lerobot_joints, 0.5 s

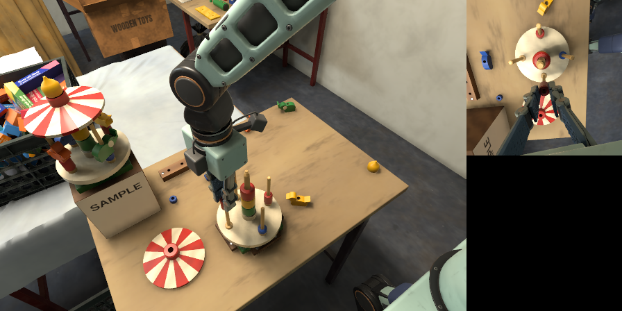R joints -23 22 6 115 -3 44 -69, 409 204 165, 0 0 -100, -98 -18 0, 20. Torso joints 356. Base. Camera 105 330 656, 59 -31 -75, -53 -85 -7
{"j1.pos": -23.3, "j2.pos": 21.6, "j3.pos": 5.9, "j4.pos": 114.6, "j5.pos": -3.0, "j6.pos": 44.1, "j7.pos": -69.4, "grip.pos": 14, "t1.pos": 356.0, "forward.pos": 0.0, "left.pos": 0.0, "turn_left.pos": 0.0}

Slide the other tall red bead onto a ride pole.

{"j1.pos": -24.6, "j2.pos": 29.3, "j3.pos": 4.4, "j4.pos": 116.5, "j5.pos": -3.5, "j6.pos": 34.4, "j7.pos": -69.0, "grip.pos": 7, "t1.pos": 355.6, "forward.pos": 0.0, "left.pos": 0.0, "turn_left.pos": 0.0}
